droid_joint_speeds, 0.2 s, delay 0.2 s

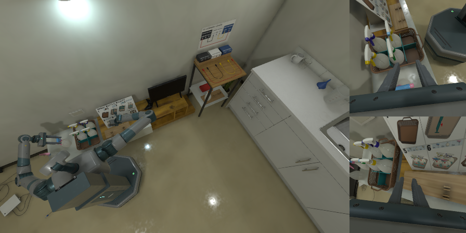R joints 49 83 -80 132 -120 32 74, 461 -309 173, 42 47 -78, -17 -80 -58, 24. L joints 49 37 -39 93 -88 99 -65, 585 178 237, -20 -55 -81, -94 34 0, 49. Torso joints 396. Base. Camera -425 -447 1708, 32 -30 -90, -61 -79 4

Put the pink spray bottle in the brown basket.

[0.00, 0.00, 0.00, 0.00, 0.00, 0.00, 0.00, 0.81, 0.20, 0.37, -0.24, -0.29, 0.22, 0.10, -0.56, 0.62, -0.002, 0.000, 0.000, 0.00]
